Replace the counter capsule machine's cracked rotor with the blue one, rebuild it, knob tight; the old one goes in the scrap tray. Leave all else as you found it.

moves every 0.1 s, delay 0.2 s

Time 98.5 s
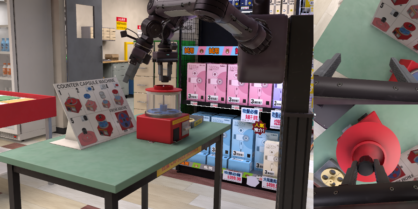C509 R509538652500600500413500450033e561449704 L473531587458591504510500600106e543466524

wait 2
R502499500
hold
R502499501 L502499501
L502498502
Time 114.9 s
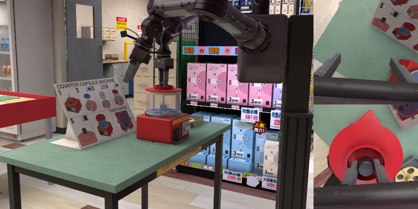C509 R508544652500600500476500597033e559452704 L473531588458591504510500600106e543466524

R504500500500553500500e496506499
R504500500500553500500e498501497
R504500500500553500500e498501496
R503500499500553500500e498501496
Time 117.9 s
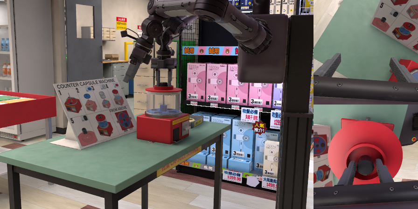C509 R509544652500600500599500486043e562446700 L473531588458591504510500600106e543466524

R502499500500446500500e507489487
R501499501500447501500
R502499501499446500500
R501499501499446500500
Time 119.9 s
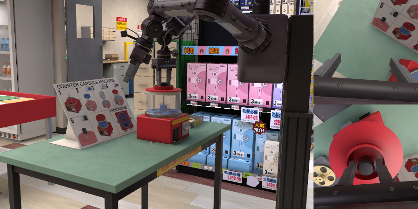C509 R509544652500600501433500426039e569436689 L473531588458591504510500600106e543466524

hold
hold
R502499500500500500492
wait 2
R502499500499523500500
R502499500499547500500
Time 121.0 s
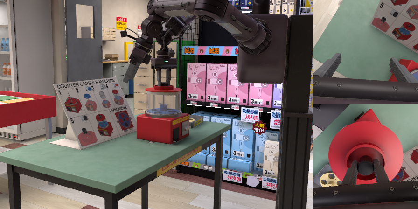C509 R509544652500600501403500475033e566440694 L473531588458591504510500600106e543466524

R502499500500554501500
R502499500500555501500
R502499500500555501500
R502499500500554501500
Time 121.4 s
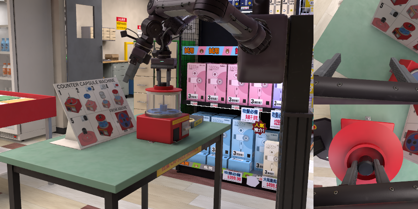C509 R509545652500600501411500546033e563444698 L473531588458591504510500600106e543466524

R502499500500554501500e493513506
R502499500500554501500
R502499500500554501500
R502499500500554501500e495511503
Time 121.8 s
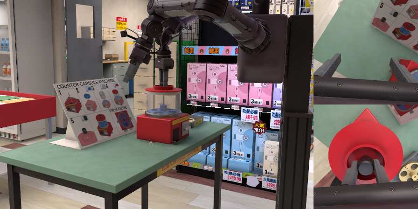C509 R509545652500600500485500599033e559452704 L473531588458591504510500600106e543466524

R502499500500554500500e497504498
R502499500500554500500e499500497
R502499500500554500500e498501497
R502499500500554500500e499500496
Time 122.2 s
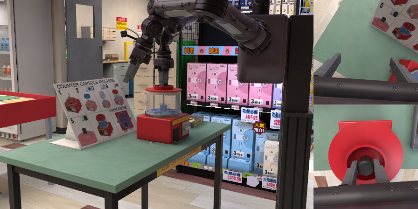C509 R509545652500600500563500578033e558454705 L473531588458591504510500600106e543466524

R502499500500554500500e498501497
R502499500500554500500e498501497
R502499500500554500500e499500496
R502499500500554500500e498502497
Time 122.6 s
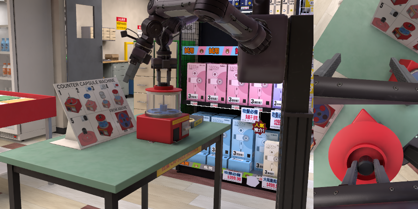C509 R509545652500600500600500505033e558454705 L473531588458591504510500600106e543466524

R502498500500554500500e498502498
R502498500500553500510e497503498
R502498500500551500500e499500496
R502498500500545500500
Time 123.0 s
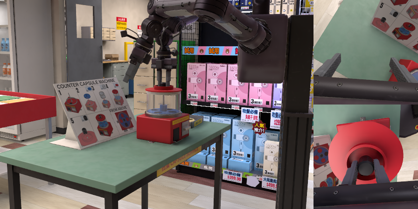C509 R509545652500600500571500430033e558454705 L473531588458591504510500600106e543466524

R502498500500527500500e498503498
hold
hold
R501500502500500500500
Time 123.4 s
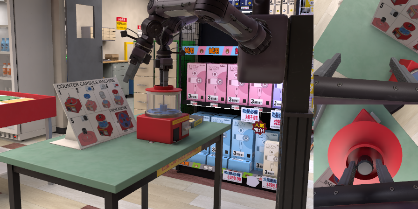C509 R509544651500600500525500403043e558454705 L473531587458591504510500600106e543466524

hold
hold
hold
R502499500500477500500
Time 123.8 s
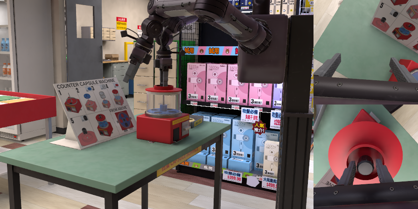C509 R509544652500600500525500403043e558455705 L473531588458591504510500600106e543466524

R502500500500454500500
R501499500500447500500e504487490
R501499501500446500500
R501499501500446500500
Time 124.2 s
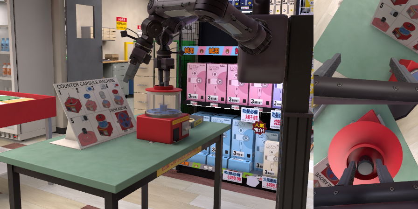C509 R509544652500600500557500418043e559453704 L473531588458591504510500600106e543466524

R502500501500446500500e506487489
R502499501500446500500
R502499501500446500500
R501499501500447500500e507489487
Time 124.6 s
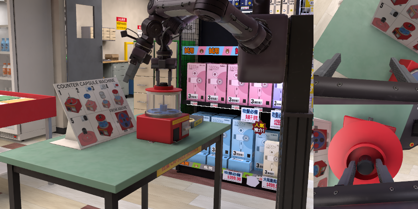C509 R509545652500600501600500498043e562445699 L473531588458591504510500600106e543466524

R501499501499447500500
R502499500500446500500
R501499501500446500500
R501499501500447500500e502496493
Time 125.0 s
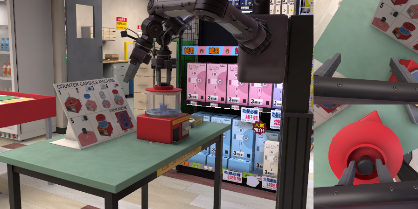C509 R509544652500600500569499572043e566440694 L473531587458591504510500600106e543466524

R501499501499447500500e500500498
R501499501499446500500e499501499
R501499501500446500500e498501499
R502500500500446500500e498501498
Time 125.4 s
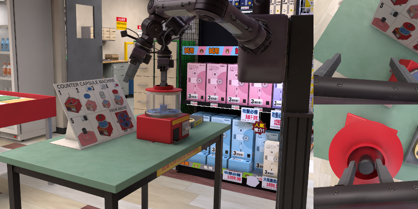C509 R509544652500600500493500600043e567438692 L473531587458591504510500600106e543466524

R502500500500447500500e499501497
R501499501500447500500e499501499
R501499501500446500500e498503501
R502500501499446500500e498503500
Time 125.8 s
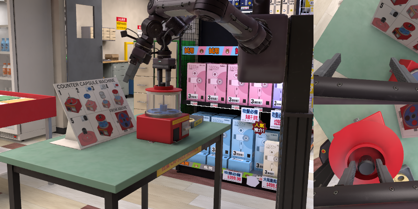C509 R509544652500600501422500562043e567438692 L473531587458591504510500600106e543466524

R502500501500446500500e499501498
R501499501500446500500e499500497
R501499500500449500477e498502498
R501499500500464500500
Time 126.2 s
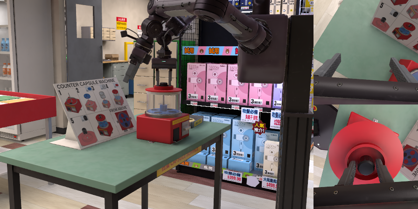C509 R509544652500600500401500483043e567438692 L473531588458591504510500600106e543466524

R502500501500481500500
R502499501500492500500
hold
hold
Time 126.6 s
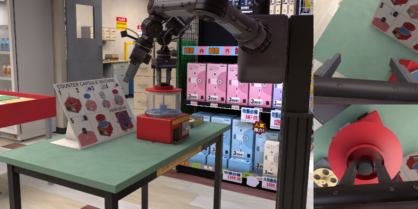C509 R509544652500600500419500441033e568437691 L473531587458591504510500600106e543466524

hold
hold
R502499501500523500500
R501499500500546500500
R502499501500553500500
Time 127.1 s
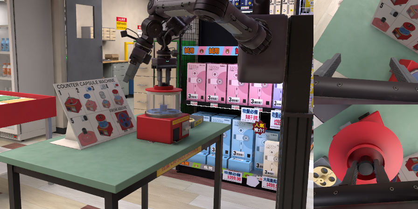C509 R509544652500600501412500452033e567438692 L473531587458591504510500600106e543466524

R502499501500554500500
R502499501500554500500
R502499501500554501500
R502499501500554501500
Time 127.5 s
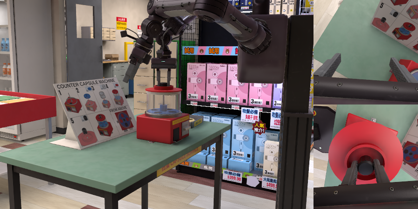C509 R509544652500600501405500533033e563444698 L473531587458591504510500600106e543466524

R502499501500554501500
R502499500500554501500
R502499500500554501500
R503499500500553500500e493512504
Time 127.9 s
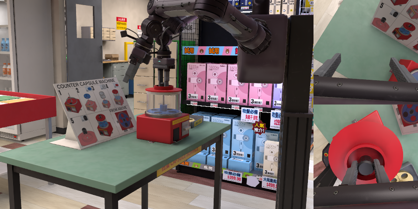C509 R508544652500600500461500592033e560450703 L473531588458591504510500600106e543466524

R503499500500553500500
R503499500500554500500e497506500
R503499500500554500500e498502497
R503499500500553500500e498501496
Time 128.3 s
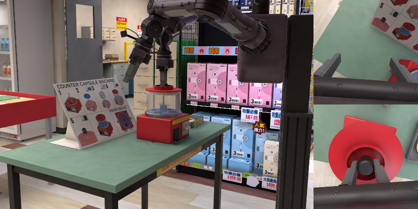C509 R508545652500600500532500595033e558454705 L473531588458591504510500600106e543466524

R503499500500550500500e499500496
R502499500500531500500
R502499500500512500500e500496494
hold
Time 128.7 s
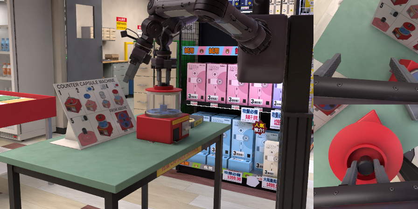C509 R509545652500600500590500544033e558454705 L473531588458591504510500600106e543466524

hold
hold
hold
R502499499500511500500
R502499499500523500500
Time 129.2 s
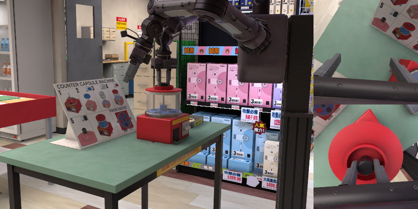C509 R509545652500600500591500542033e559453704 L473531588458591504510500600106e543466524

R502499499500527500500e497505498
R502499500500527500500e499499496
R502499499500527500500
R502499499500527500500e497503498
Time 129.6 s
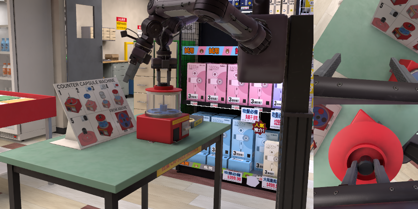C509 R509545652500600500600500510033e558454705 L473531588458591504510500600106e543466524

R502499499500527500500e500499496
R502499499500527500500
R502499499500527500500e498503498
R502499499500527500500e499499497
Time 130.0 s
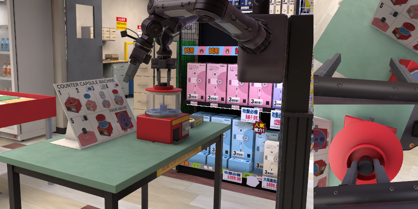C509 R509545652500600500595500468033e558454705 L473531588458591504510500600106e543467524

R502499499500527500500e500497496
R502499500500527500500
R502499500500521500500
R502499501500514500500
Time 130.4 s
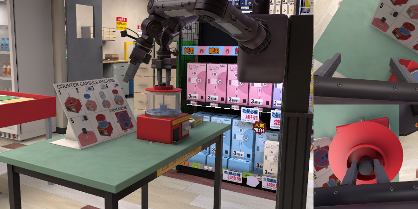C509 R509545652500600501575500434033e558454704 L473531588458591504510500600106e543466524

R502499501500495500500
hold
hold
hold
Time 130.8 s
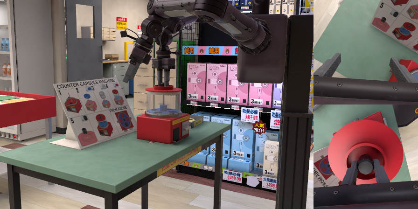C509 R508545651500600501569500428033e558454705 L473531587458591504510500600106e543466524

hold
R503499502500510500500
R503499502500519500500e499501499
R503499502500515500500
R503499501500507500500
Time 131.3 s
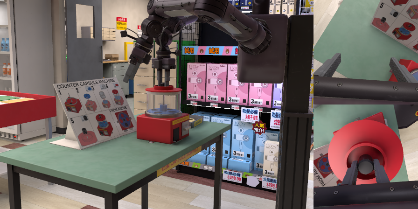C509 R508545652500600500563500422033e558455705 L473531587458591504510500600106e543466524

hold
hold
R502499501500501500513
hold
